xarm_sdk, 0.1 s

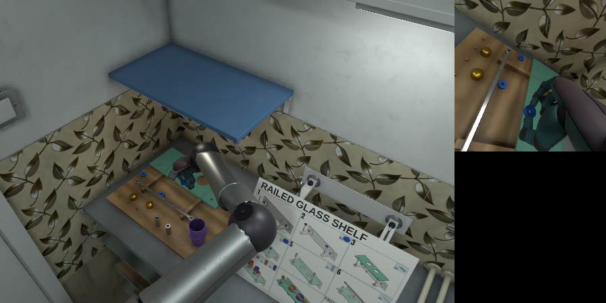R 594 312 932, 0 0 -100, 23 97 0, 9, tips 18 30 106, 18 63 108, 6 45 63, -10 43 56, -22 42 51. Base. Camera 24 -288 1834, 59 44 -68, 60 -80 0
arm.set_servo_cartesian([594.0, 311.6, 932.4, -180.0, 0.2, 166.7])
arm.set_gripper_position(79)
arm.move_thumb(17.9, 30.1, 106.1)
arm.move_index(18.0, 63.3, 107.8)
arm.move_middle(6.4, 44.7, 62.8)
arm.move_ring(-10.0, 43.2, 55.7)
arm.move_little(-21.9, 41.8, 51.0)
base.move(0.0, 0.0, 0.0)

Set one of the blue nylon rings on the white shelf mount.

arm.set_servo_cartesian([638.0, 258.9, 957.7, -179.9, 0.2, 164.0])
arm.set_gripper_position(0)
arm.move_thumb(17.4, 32.4, 104.4)
arm.move_index(18.0, 59.1, 105.7)
arm.move_middle(6.4, 44.7, 62.7)
arm.move_ring(-10.2, 43.5, 55.4)
arm.move_little(-21.5, 41.8, 51.2)
base.move(0.0, 0.1, 0.0)
